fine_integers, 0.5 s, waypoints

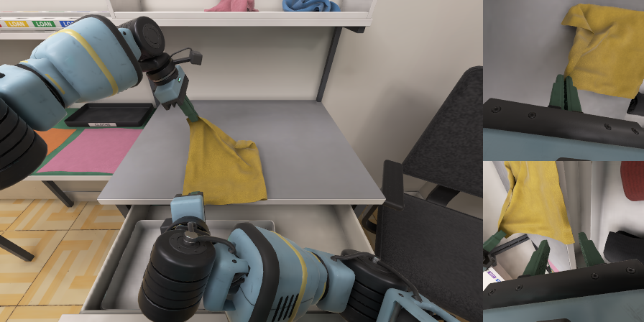R 492 97 160, 80 13 -58, -58 -7 -81, 50. L 743 137 243, 16 -34 -93, -99 -3 -16, 2. Base. Head 0 42. Camera 242 0 523, 74 0 -67, 0 -100 0
49162,9731,15961,-17348,15168,-7594,4992,74284,13686,24256,21001,-20881,5378,192,0,0,0,16,7323

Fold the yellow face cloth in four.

49323,9886,15848,-17310,15138,-7881,4992,74361,13686,24332,20995,-20897,5385,0,3,15,3,16,7317
